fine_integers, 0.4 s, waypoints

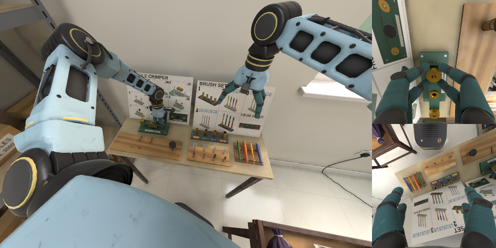R 487 46 369, 0 0 -100, 0 100 0, 112, tips 19 -66 131, 19 66 131, -19 66 131, -19 -66 131. L 454 409 82, 0 0 -100, -94 -35 0, 15, tips 18 15 131, 19 -16 131, -19 -16 131, -19 15 131. Base. Camera 120 41 662, 53 32 -78, 51 -86 0
48728,4582,36861,-1,-31397,27,11170,1857,-6585,13116,1857,6569,13122,-1857,6570,13121,-1857,-6570,13121,45386,40943,8169,25758,-17954,-29,1473,1836,1536,13089,1857,-1557,13125,-1857,-1561,13103,-1857,1496,13102,0,0,0

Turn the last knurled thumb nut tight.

48718,4588,36855,-2,-31403,29,11170,1857,-6583,13117,1857,6567,13123,-1857,6567,13123,-1857,-6567,13123,45390,40998,8146,31392,-658,2,1468,1847,1596,13121,1857,-1527,13115,-1857,-1530,13093,-1857,1488,13107,-14,4,2
